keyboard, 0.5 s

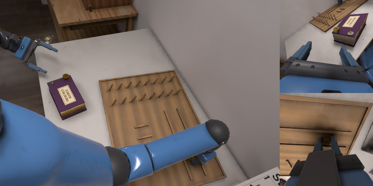R 281 735 240, 0 100 0, 50 -1 -86, 30. L -323 675 625, 91 37 -18, -36 49 -79, 94. Base. Camera 758, 9 81 58, 99 -11 0

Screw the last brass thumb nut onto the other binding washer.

R> a3 r18 w2 q2 x30
